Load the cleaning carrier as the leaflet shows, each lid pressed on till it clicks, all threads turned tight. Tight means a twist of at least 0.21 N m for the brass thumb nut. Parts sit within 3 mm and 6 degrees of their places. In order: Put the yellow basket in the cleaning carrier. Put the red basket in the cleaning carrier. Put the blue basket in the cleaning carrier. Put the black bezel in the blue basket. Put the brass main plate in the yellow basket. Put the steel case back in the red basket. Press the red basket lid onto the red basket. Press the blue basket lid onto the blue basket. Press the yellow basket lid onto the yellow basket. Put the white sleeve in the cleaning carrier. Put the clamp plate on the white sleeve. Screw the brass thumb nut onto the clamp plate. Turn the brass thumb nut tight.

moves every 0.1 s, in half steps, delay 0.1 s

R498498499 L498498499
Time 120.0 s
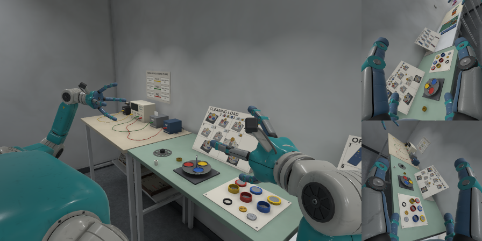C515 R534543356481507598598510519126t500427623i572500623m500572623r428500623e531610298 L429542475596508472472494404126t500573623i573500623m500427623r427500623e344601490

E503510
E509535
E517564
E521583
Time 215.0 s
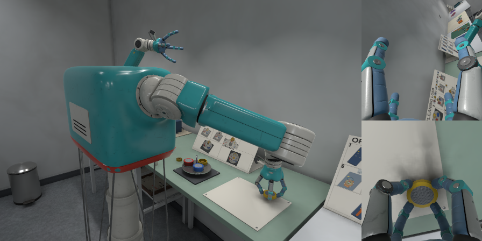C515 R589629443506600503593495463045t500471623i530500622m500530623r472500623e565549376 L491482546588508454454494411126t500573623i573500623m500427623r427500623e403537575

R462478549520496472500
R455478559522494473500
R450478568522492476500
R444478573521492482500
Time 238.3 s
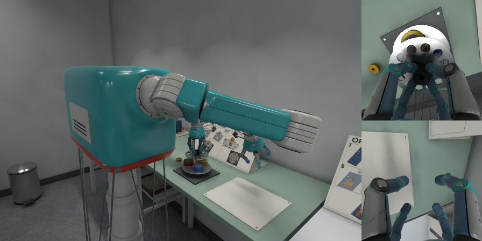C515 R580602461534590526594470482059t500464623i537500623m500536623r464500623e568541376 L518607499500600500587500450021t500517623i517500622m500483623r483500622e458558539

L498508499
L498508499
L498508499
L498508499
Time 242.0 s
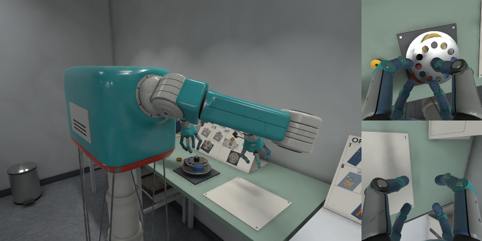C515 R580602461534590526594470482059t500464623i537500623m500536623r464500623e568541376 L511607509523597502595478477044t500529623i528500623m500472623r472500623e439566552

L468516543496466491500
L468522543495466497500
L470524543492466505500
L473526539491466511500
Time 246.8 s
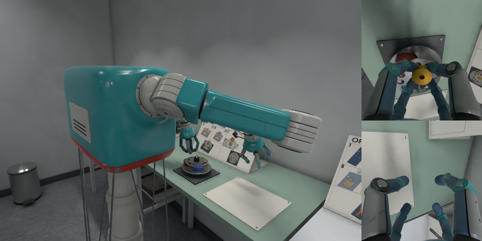C515 R580601461534590526594470482059t500464623i537500623m500536623r464500623e568541376 L512609507516599501510497599026t500520622i520500623m500481623r480500622e443571544

L518480471494468517500e550468484
L516482475495470518500e548468481
L516484475497474517500e542476475
L515492476498482511500e532488473
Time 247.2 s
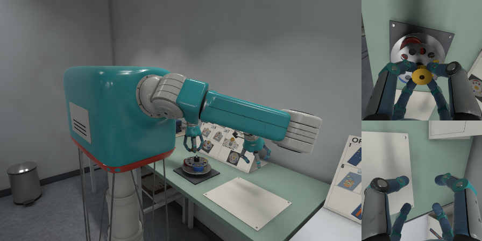C515 R580602461534590526594470482059t500464623i537500623m500536623r464500623e568541376 L516606502503600500487500599026t500520622i520500623m500481623r480500623e454564539

L514496478500490504500
L507498485501496503500
L500498496
hold
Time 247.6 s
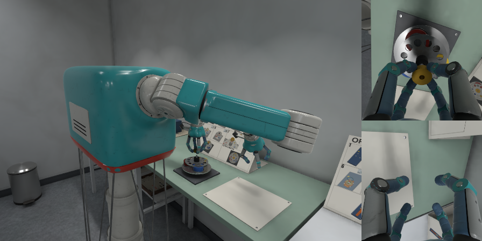C515 R580602461534590526594470482059t500464623i537500623m500536623r464500623e568541376 L518606499500600500483500598026t500520622i520500623m500481623r480500623e457563536

hold
L498500499
L501504498
L501508498
L501508498
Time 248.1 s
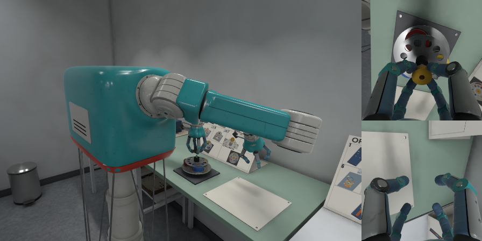C515 R580602461534590526594470482059t500464623i537500623m500536623r464500623e568541376 L518607499500600500483500599026t500520622i520500623m500481623r480500623e457564536

L500508500
L498508499
L498508499i486500493m500514494r513500494
L498508499
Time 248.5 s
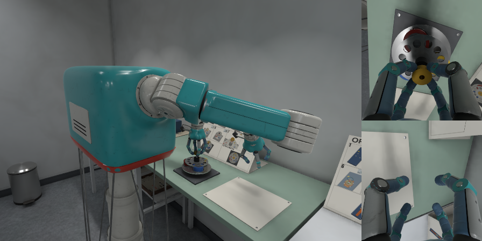C515 R580602461534590526594470482059t500464623i537500623m500536623r464500623e568541376 L518609499500600500483500599026t500520622i520500623m500481623r480500623e456564536

L498508499
hold
hold
L499498502
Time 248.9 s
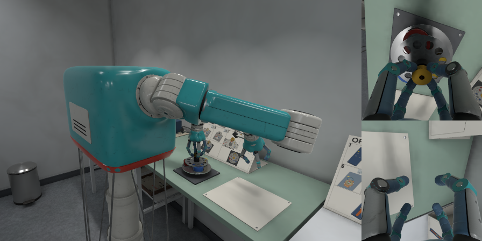C515 R580602461534590526594470482059t500464623i537500623m500536623r464500623e568541376 L518611498500600500483500599026t500520622i520500622m500480623r480500622e456565535

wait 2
L499498502500526500500t500491496i485500493m500516493r515500493
L499498502501566498500
L499498502501586498500
L499500502502592501500
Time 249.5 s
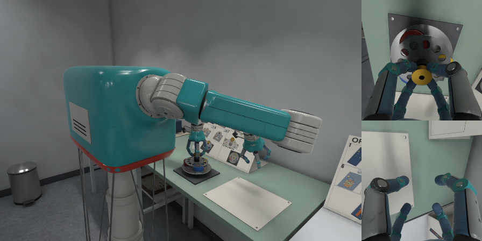C515 R580602461534590526594470482059t500464623i537500623m500536623r464500623e568541376 L518611498500600500506500600026t500520622i520500622m500480623r480500622e457563537

L499500502502592501500
L497498501501592498500
L497498501501592498500
L499498502500592500500
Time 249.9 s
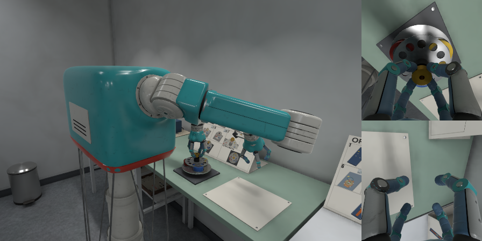C515 R580602461534590526594470482059t500464623i537500623m500536623r464500623e568541376 L518611499500600500569500573026t500520622i520500622m500480623r480500623e458558540

L498498499502592501500
L498500499503592499500
L497498501500594500500
L497498501500592500500
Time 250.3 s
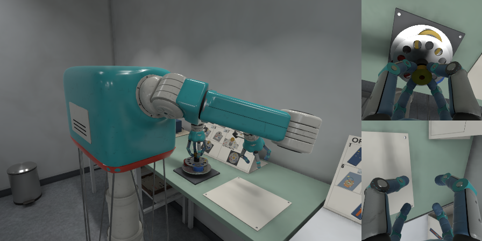C515 R580602461534590526594470482059t500464623i537500623m500536623r464500623e568541376 L518611499500600500600500502026t500520622i520500622m500481623r480500622e460551542

L498500499501592498500
L498498499501592498500
L498498499500592500500
L498500499500592500500
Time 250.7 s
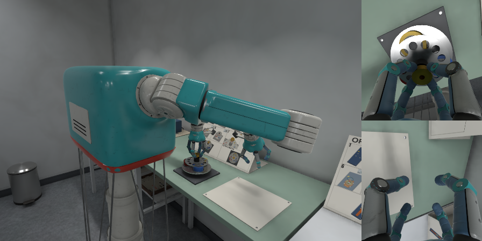C515 R580602461534590526594470482059t500464623i537500623m500536623r464500623e568541376 L518611499501600500583500444026t500520622i520500622m500481623r480500622e461548543

L498498499501592498500
L498498499501592498500
L498498499503592499500
L498498499502592501500
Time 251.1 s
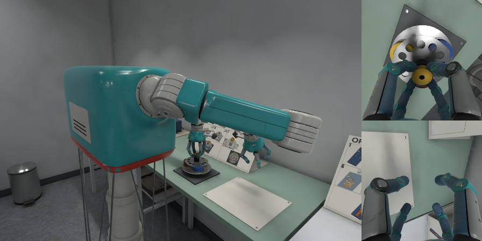C515 R580602461534590526594470482059t500464623i537500623m500536623r464500623e568541376 L518611499501600500527500404026t500520622i520500622m500481623r480500622e463544543

L498498499500592500500
L497500501501590498500
L496500500501590498500
L498498499502592501500
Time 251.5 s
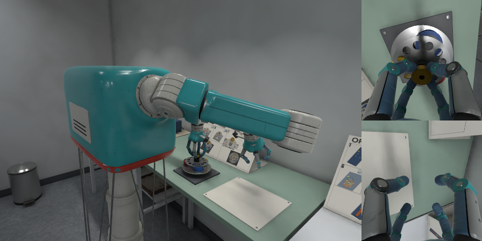C515 R580602461534590526594470482059t500464623i537500623m500536623r464500623e568541376 L518611499501600500451500413026t500520622i520500623m500481623r480500622e464540544

L498500499502592501500
L496500500501592498500
L496498500501592498500
L497498501500592500500t500493497i489500495m500511495r510500496
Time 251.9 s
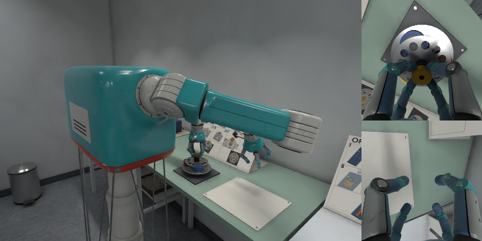C515 R580602461534590526594470482059t500464623i537500623m500536623r464500623e568541376 L518611499501600500410501457026t500520622i520500623m500481623r480500622e465537543

L497500501502592501500t500498499i497500499m500503499r503500499
L496500500503590499500t500501500i501500500m500499500r499500500
L497498501500560500500t500503500i502500500m500498500r498500500
L497498501500524500500t500504500i503500500m500497500r497500500
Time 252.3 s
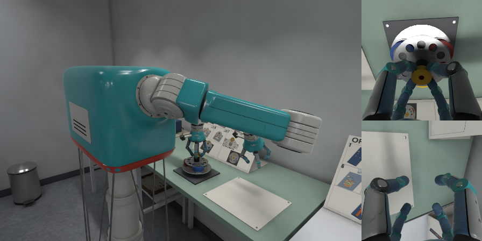C515 R580602461534590526594470482059t500464623i537500623m500536623r464500623e568541376 L518611499501600500405500530029t500521622i521500623m500479623r479500623e465535543

Lr497500500
L498498499500500500500t500501500i502500500
hold
L499498497500496500500
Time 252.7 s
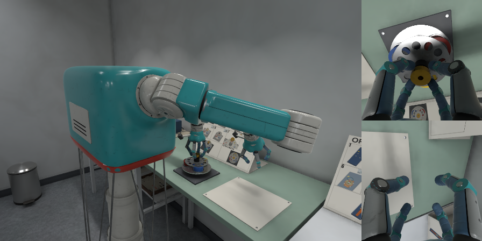C515 R580602461534590526594470482059t500464623i537500623m500536623r464500623e568541376 L518611499500600500406500535035t500524622i524500623m500476623r476500623e465535543

L499498497500464500500m500498500
L498496499500422500500t500501501i501500500r499500500
L498496499500402500500t500502501
L498498499497398501500i501500500r498500501
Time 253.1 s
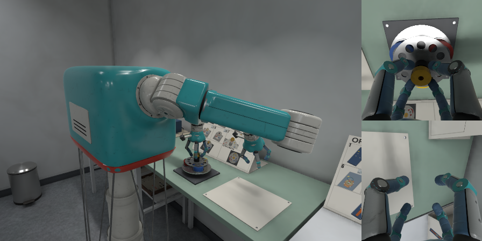C515 R580602461534590526594470482059t500464623i537500623m500536623r464500623e568541376 L518611499500600500400500506036t500524622i525500623m500475623r476500623e465536543

L498498499497396501500
L500496500500396500500t500501500r499500500
L500496500500396500500
L499498497499396502500
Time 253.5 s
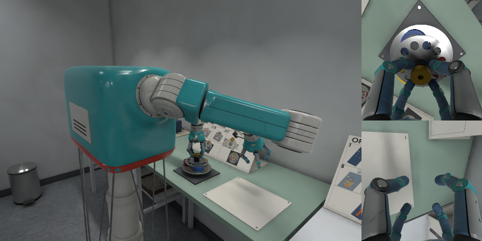C515 R580602461534590526594470482059t500464623i537500623m500536623r464500623e568541376 L518611499500600500432500426038t500526623i526500623m500474623r474500623e464538544

L498498499499396502500e493522500
L498498499500396500500
L498498499500396500500
L498496499500396500500
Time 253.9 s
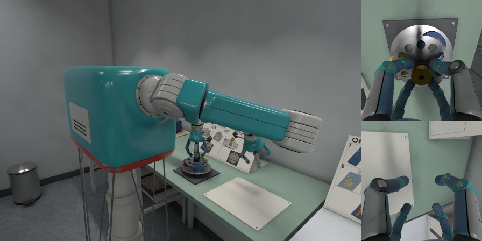C515 R580602461534590526594470482059t500464623i537500623m500536623r464500623e568541376 L518611499500600500495500400039t500526623i526500623m500474623r474500623e463542543

L498498499500396500500
L500498500500396500500
L498498499498396499500
L498496499498396499500
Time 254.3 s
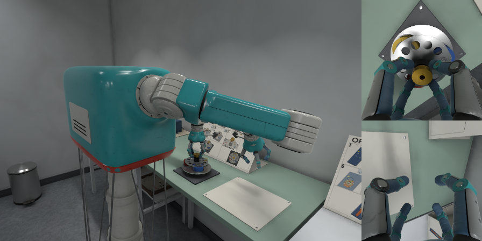C515 R580602461534590526594470482059t500464623i537500623m500536623r464500623e568541376 L518611499500600500568500427039t500526623i526500623m500474623r474500623e462545543

L498496499499396502500
L499498497499396502500
L501498498500396500500
L498498499500396500500
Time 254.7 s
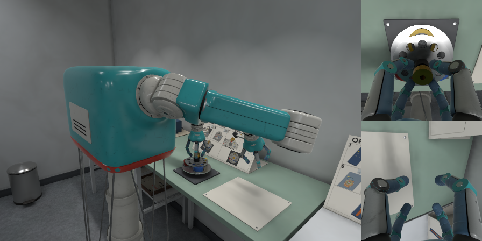C515 R580602461534590526594470482059t500464623i537500623m500536623r464500623e568541376 L518611499500600500600500507039t500526623i526500623m500474623r474500623e461549542

L498498499500396500500e490528494
L498498499497396501500
L498498499497396501500
L498496499500396500500
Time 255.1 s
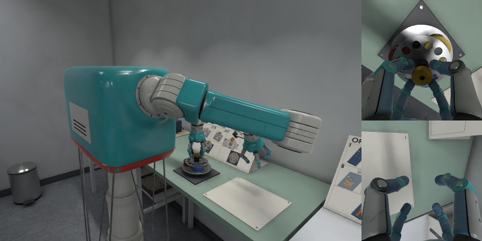C515 R580602461534590526594470482059t500464623i537500623m500536623r464500623e568541376 L518611499500600500572500570039t500526623i526500623m500474623r474500623e459554541

L498496499500396500500
L499498497499396502500t500498500i498500500m500503500r502500500
L498498499499396502500t500495500i495500500m500506500r504500500
L500496500500400500500
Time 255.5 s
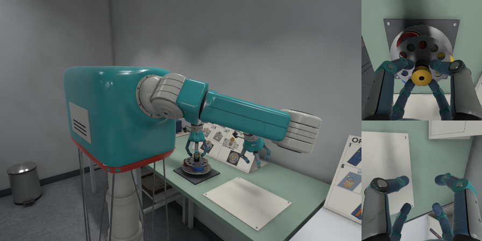C515 R580602461534590526594470482059t500464623i537500623m500536623r464500623e568541376 L518611499500600500500500600038t500526623i526500623m500475623r474500623e458559539

L498498499500432500500t500495500i495500500m500506500r504500500
L498498499500474500500t500495500i495500500m500501499r504500500
Lt500495500i495500500r504500500
L500498500500500500500t500498499i497500499m500506498r503500499
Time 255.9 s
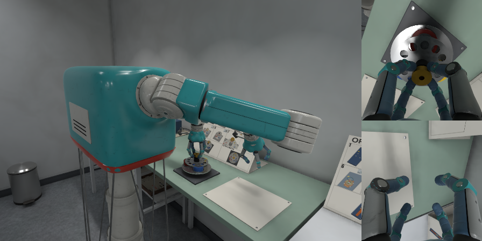C515 R580602461534590526594470482059t500464623i537500623m500536623r464500623e568541376 L518611499500600500452500588029t500520624i521500624m500478624r478500623e457562537

L500498500500502500500t500494497i490500495m500513495r509500496
L500498500500536500500t500490495i484500492m500519492r515500493
L500498500501578498500t500488494i483500491m500519491r516500492
L498498499501600498500i484500492r515500493
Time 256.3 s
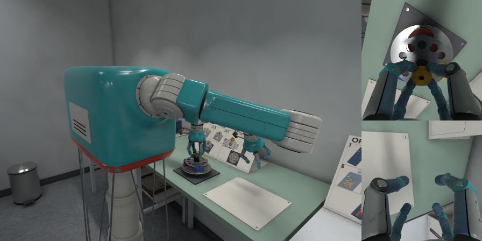C515 R580602461534590526594470482059t500464623i537500623m500536623r464500623e568541376 L518611499500600500470500595026t500519623i520500623m500480623r480500623e457561538

L498498499503604499500m500518492
L498498499503604499500e506480509
L498498499500606500500
L498496499500606500500
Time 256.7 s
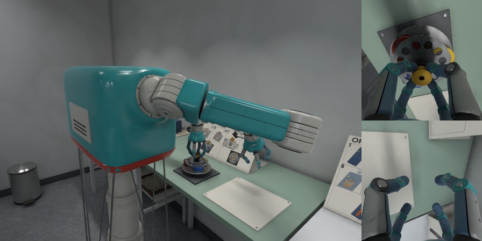C515 R580602461534590526594470482059t500464623i537500623m500536623r464500623e568541376 L518611499500600500556500583026t500519623i519500623m500480623r480500622e459555541

L498498499501604498500
L498498499501604498500
L498498499503604499500
L498498499503606499500
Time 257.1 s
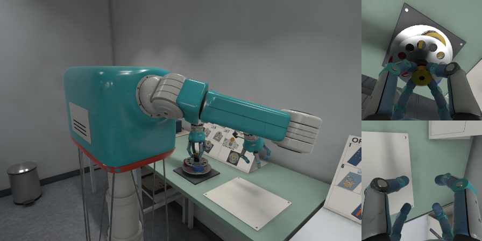C515 R580602461534590526594470482059t500464623i537500623m500536623r464500623e568541376 L518611499500600500596500528026t500519623i519500623m500480623r480500622e460551542

L497498501500606500500
L497498501500604500500
L497498501501604498500
L497498501501604498500
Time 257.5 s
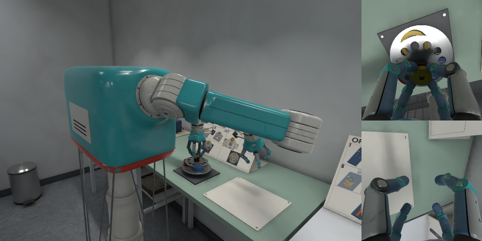C515 R580602461534590526594470482059t500464623i537500623m500536623r464500623e568541376 L518612499500600500582500442026t500520623i519500623m500480623r480500622e462545543

L497498501503606499500
L497498501503606499500e502490501
L497498501501604498500
L497498501500604500500
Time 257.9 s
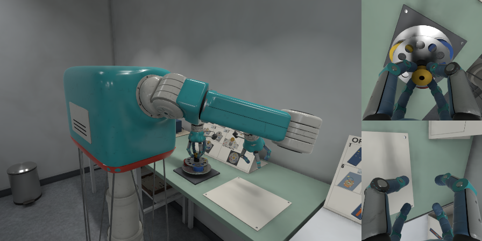C515 R580602461534590526594470482059t500464623i537500623m500536623r464500623e568541376 L518612499500600500525500403026t500520623i519500623m500480623r480500622e463542543

L497498501500604500500
L497498501501604498500
L497498501501606498500
L497498501503606499500
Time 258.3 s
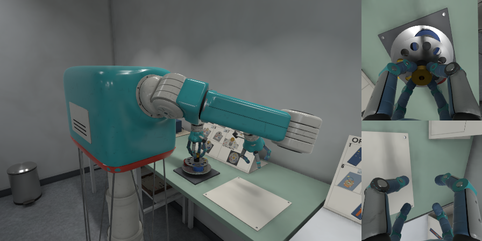C515 R580602461534590526594470482059t500464623i537500623m500536623r464500623e568541376 L518612499500600500440500420026t500519623i520500623m500480623r480500622e464538543

L497498501503604499500
L497498501500604500500
L497498501500606500500t500490496i486500494m501514494r512500495
L497498501503606499500t500496498i494500498m500506498r505500498
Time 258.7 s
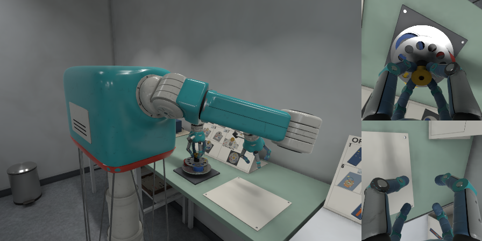C515 R580602461534590526594470482059t500464623i537500623m500536623r464500623e568541376 L518612499500600500401500488026t500519623i520500623m500480623r480500622e465536543

L497498501503602499500t500501500i501500500m500499500r499500500
L497498501500568500500t500502500i502500500m500499500r498500500
L498498499500526500500t500503500i503500500m500498500r497500500
L498498499500506500500t500504500i503500500m500497500r496500500
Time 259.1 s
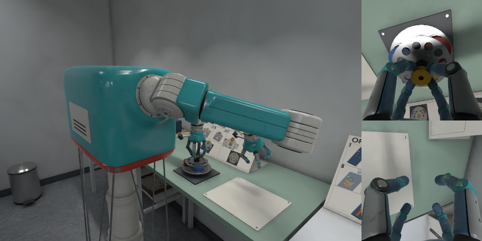C515 R580602461534590526594470482059t500464623i537500623m500536623r464500623e568541376 L518612499500600500407500537030t500521623i522500623m500478624r479500622e466534543

Lt500504500i503500499m500497499r497500500
Li502500500
L499498497500496500500i502500500m500498500
L499498497500464500500t500501500r499500500
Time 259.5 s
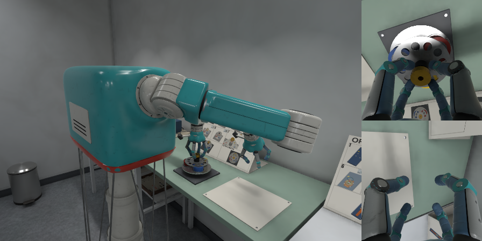C515 R580602461534590526594470482059t500464623i537500623m500536623r464500623e568541376 L518612499500600500407500537037t500525623i525500623m500475623r475500622e466534543

L498496499500422500500m500499500
L498496499500400500500i501500500e493516503
L498498499500396500500r499500501
L498498499497396501500
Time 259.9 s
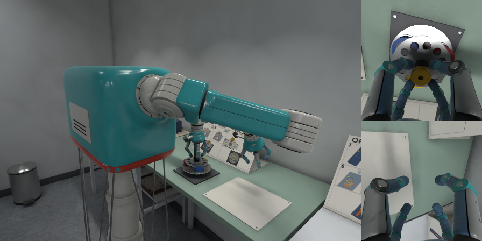C515 R580602461534590526594470482059t500464623i537500623m500536623r464500623e568541376 L518612499500600500402500480038t500526623i526500623m500474623r475500623e465536543

L500496500497396501500
L500496500500394500500
L498498499500394500500
L498498499500396500500
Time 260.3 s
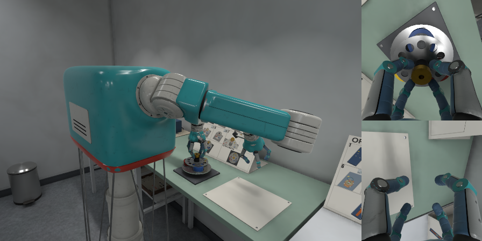C515 R580602461534590526594470482059t500464623i537500623m500536623r464500623e568541376 L518612499500600500446500416039t500526623i526500623m500474623r474500623e464539543

L498496499499396502500
L499496497497396501500
L498498499500396500500
L498498499500396500500
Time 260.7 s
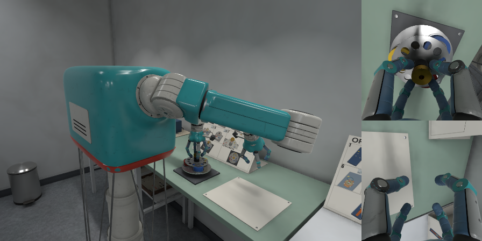C515 R580602461534590526594470482059t500464623i537500623m500536623r464500623e568541376 L518611499500600500532500405039t500526623i526500623m500474623r474500623e463542543

L498498499500394500500
L498496499500394500500
L498496499498396499500
L498498499497396501500e492526497
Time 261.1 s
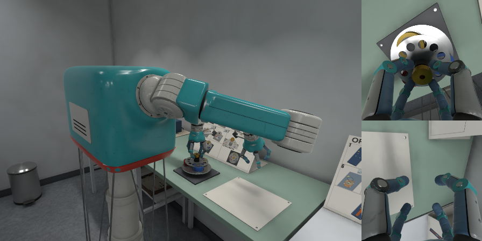C515 R580602461534590526594470482059t500464623i537500623m500536623r464500623e568541376 L518611499500600500586500449039t500526623i526500623m500474623r474500623e462544543

L500498500499396502500
L498498499500396500500
L499496497500394500500
L499496497499396502500
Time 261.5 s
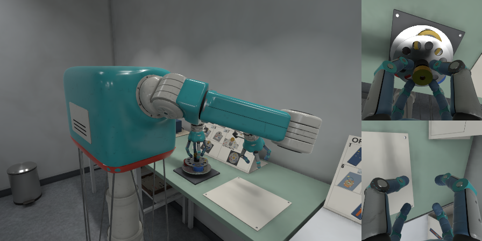C515 R580602461534590526594470482059t500464623i537500623m500536623r464500623e568541376 L518611499500600500597500526039t500526623i526500623m500474623r474500623e461549543

L498498499499396502500
L500498500500394500500
L498496499500396500500
L498498499500396500500e490530489
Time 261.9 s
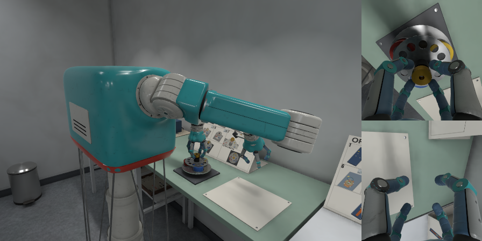C515 R580602461534590526594470482059t500464623i537500623m500536623r464500623e568541376 L518611499500600500549500587039t500526623i526500623m500474623r474500623e460554541

L498498499498396499500t500498500i498500500m500502500r503500500
L498498499497396501500t500495500i495500500m500505500r506500500
L500496500499398502500
L500496500500430500500t500495500i495500500m500505500r506500499
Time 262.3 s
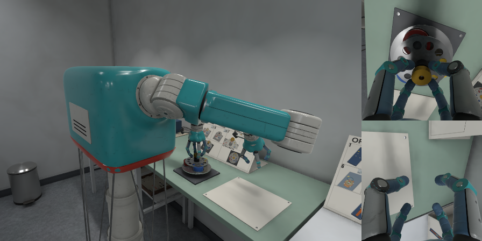C515 R580602461534590526594470482059t500464623i537500623m500536623r464500623e568541376 L518611499500600500472500596033t500523623i524500623m500476623r477500624e457560539

Lt500495500i495500500m500501500r506500499
L498498499500496500500t500497500i499500500r504500500
Lt500497498i493500497m500507497r507500497
L499498497500502500500t500493496i487500494m500514494r513500494
L499498497500536500500t500489494i482500491m500519491r517500490
